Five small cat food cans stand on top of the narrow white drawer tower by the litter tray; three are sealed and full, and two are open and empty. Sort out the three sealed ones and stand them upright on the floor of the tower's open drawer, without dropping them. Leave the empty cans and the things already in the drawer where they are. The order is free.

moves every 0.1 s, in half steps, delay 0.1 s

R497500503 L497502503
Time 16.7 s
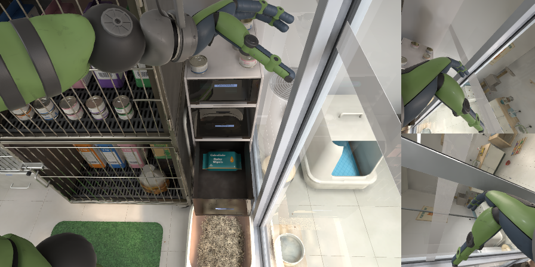C554 R535600228539490591588533466118t515472641i523610644m506610644e441536136 L529563336592536483483496402118t515527641i523390644m506390644e398537262

R497504503 L497506503
R497518503e504518501 L497520503e505516497
R499538502e506536500 L497538505e504534499
R499554502e507550502 L497554505e502548501
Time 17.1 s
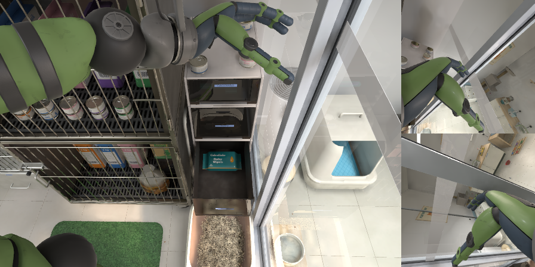C554 R535603228539490591588534466118t515472641i523610644m506610644e442539137 L529566336592536483483496402118t515527641i523390644m506390644e398539262

R499558502e509554504 L497560503e501552504
R497556503e507552502 L497558503e500550502
R497552503e504552501 L499552502e504550499
R497538503e494550493 L499540502e512548489
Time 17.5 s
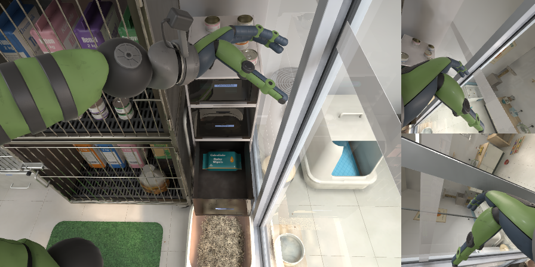C554 R535613228539490591588534466118t515472641i523610644m506610644e443548137 L529576336592536483483496402118t515527641i523390644m506390644e397549263

Re492536494 Le513534486
hold
hold
hold
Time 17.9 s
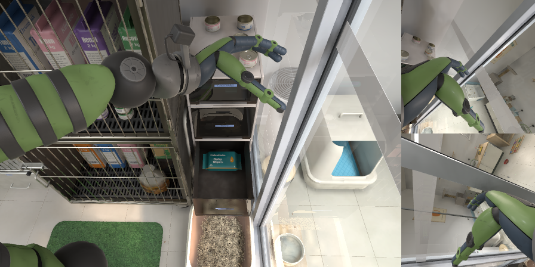C554 R535615228539490591588534466118t515472641i523610644m506610644e441552136 L529578336592536483483496402118t515527641i523390644m506390644e398553262

hold
R499502502
L497504505t500497501i500503500m500503500
L499514511503506505500t500496502i500505500m500505500
L499530521505510513500i500505500m500505500
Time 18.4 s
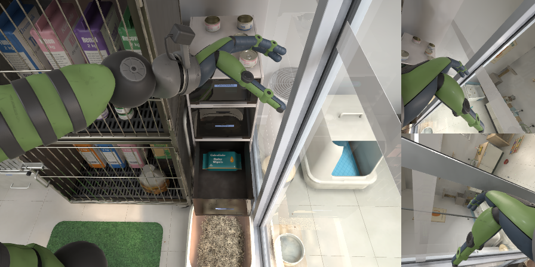C554 R535615228539490591588534466118t515472641i523610644m506610644e441552136 L529579336592536483483496402118t515527641i523391644m506390644e398553262

L498548540510514522500t500494501i500505500m500505500
L496564557513516528500t500497501i500501500m500501500
L495574571516518533500t500492503i500506501m500503500
L493580580519518534500t500499500i500502500
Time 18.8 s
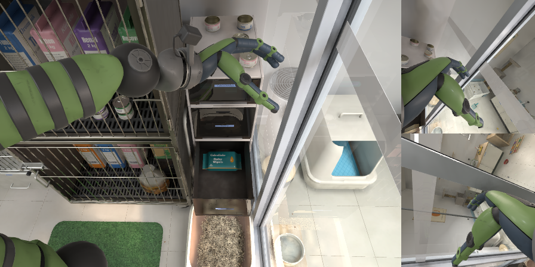C554 R535616228539490591588534466118t515472641i523610644m506610644e441552136 L529588343584549478475499403110t515521643i523396644m506396644e402551272

L492582584519520536500t500494501i500504500
L493580586519522536500t500489502i500507500m500504500
L494578590521522536500t500502499i500499500m500501500
L495578594521522536500
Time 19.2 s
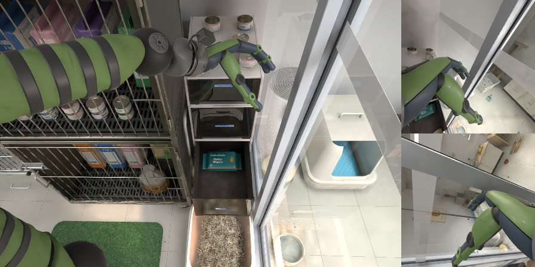C554 R535616228539490591588534466118t515472641i523610644m506610644e441552136 L527603357568569475462504407094t515511645i523404644m506400644e411550286

L496576598523522533500
L498574601523522533500
L502572607525522533500
L505570610525522533500
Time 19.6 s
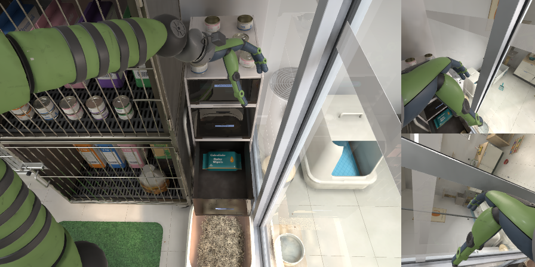C554 R535616228539490591588534466118t515472641i523610644m506610644e441552136 L526617374549584477449507414104t515519643i523399644m506399644e422552300

L510568613525522533500
L514564614527520533500
L520562614529520532500
L524558614528520530500
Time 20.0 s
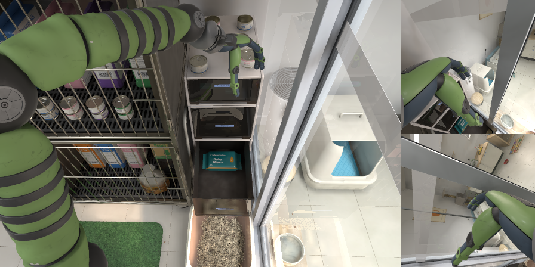C554 R535616228539490591588534466118t515472641i523610644m506610644e441552136 L527629394528595486436507423105t515519643i523399644m506399644e435558316

L530554614528520530500
L536550613528520530500
L538548610529522532500e575570578
L533546609529522532500
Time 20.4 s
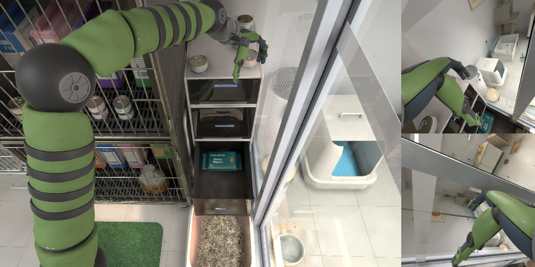C554 R535616228539490591588534466118t515472641i523610644m506610644e441552136 L532639414508600500426506433105t515519643i523399644m506399644e448568330

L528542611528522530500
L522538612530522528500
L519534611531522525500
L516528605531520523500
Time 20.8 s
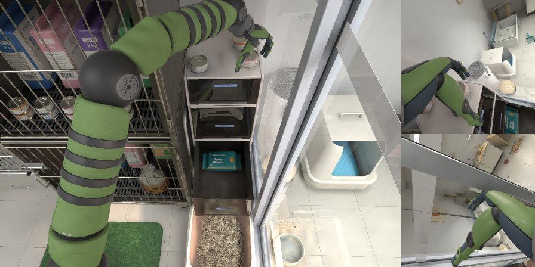C554 R535616228539490591588534466118t515472641i523610644m506610644e441552136 L536646434491598517416502445105t515519643i523399644m506399644e459583342

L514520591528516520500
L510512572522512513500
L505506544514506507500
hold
